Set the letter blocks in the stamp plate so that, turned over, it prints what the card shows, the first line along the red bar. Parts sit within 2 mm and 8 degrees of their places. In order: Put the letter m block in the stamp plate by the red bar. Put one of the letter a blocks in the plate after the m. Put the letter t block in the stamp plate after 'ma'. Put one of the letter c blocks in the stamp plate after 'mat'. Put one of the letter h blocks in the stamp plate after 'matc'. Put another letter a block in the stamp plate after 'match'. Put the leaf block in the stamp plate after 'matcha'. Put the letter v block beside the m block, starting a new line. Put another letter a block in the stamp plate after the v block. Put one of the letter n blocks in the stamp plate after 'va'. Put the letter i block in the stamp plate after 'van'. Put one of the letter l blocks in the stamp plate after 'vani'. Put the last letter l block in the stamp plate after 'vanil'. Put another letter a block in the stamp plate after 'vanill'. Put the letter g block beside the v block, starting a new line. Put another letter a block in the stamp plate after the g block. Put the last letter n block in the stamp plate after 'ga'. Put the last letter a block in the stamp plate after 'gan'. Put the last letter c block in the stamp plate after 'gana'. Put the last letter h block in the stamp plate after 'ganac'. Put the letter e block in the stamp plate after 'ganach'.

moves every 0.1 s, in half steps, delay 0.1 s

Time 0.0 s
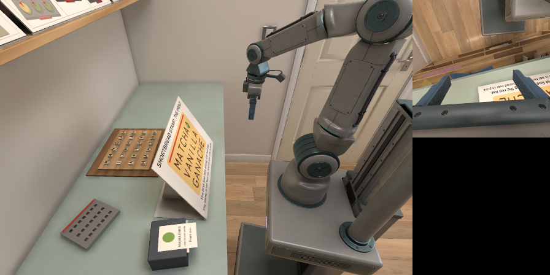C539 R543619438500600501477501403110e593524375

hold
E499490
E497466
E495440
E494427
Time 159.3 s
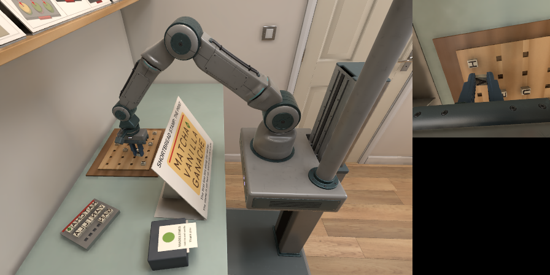C539 R418661413500600501401499514019e482541408

R473492397500512500500
R475494397500512500500
R475496397500510500500
R473498397498510502500
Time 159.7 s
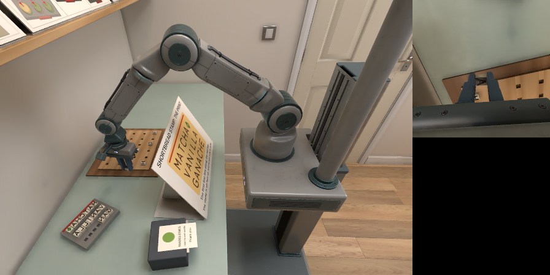C539 R412660390500600501403499522019e480544394

R473500399498512502500
R473502399500512500500
R475504397500512500500
R473506395500512500500
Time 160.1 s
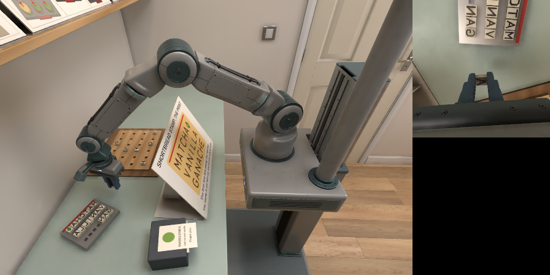C539 R407660371500600501405499530019e479551381

R473508397500512500500
R475512405500510500500
R480514417500510502500
R485516439500510502500
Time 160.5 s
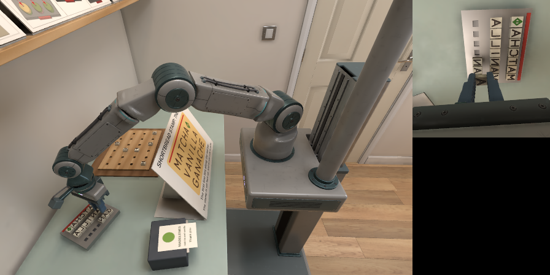C539 R401662350500600501408499538019e477562370

R488518461498508500500
R493516478
R498508492
hold
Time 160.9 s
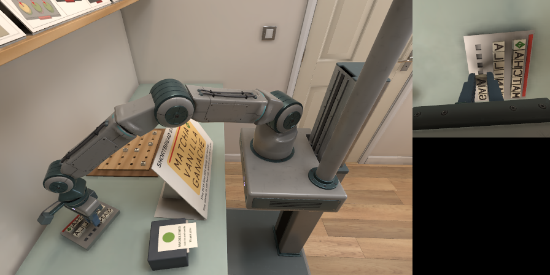C539 R400665344500600501409499541019e476567367

hold
hold
hold
R502508500
R502518502502500500500
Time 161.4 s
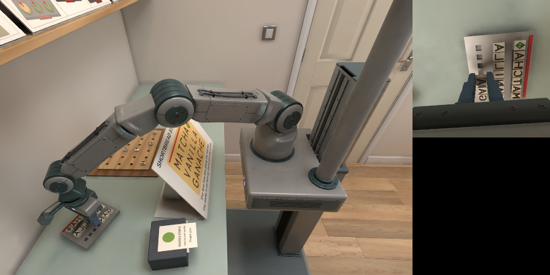C539 R400666344499600501409499541019e475567367

R502522502
R500520502
R500518500
R500516500e494510506
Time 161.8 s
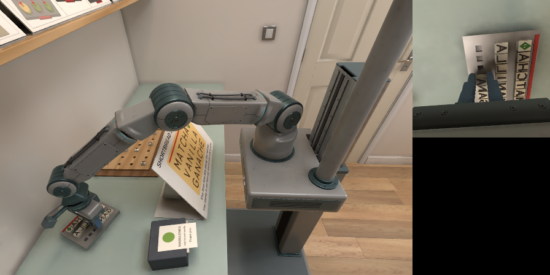C539 R400671345500600502409499541019e475570366

R500512500
R500504500
hold
hold
R500502500500500500515
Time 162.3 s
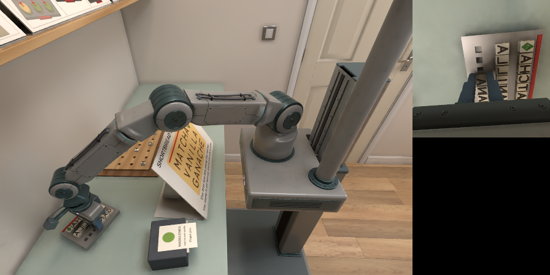C539 R400672345499600502409499541019e474571367

R500502500500500500507
hold
hold
R500492502
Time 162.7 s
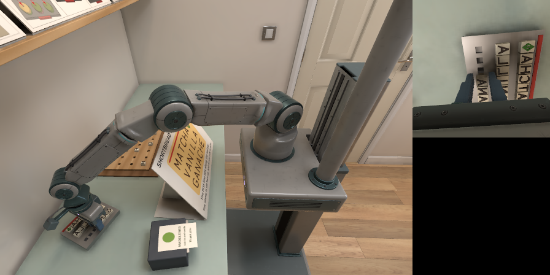C539 R400672345499600502409499541026e474571367

R502478502
R505468516
R510470538500496500500
R513474565500492500500
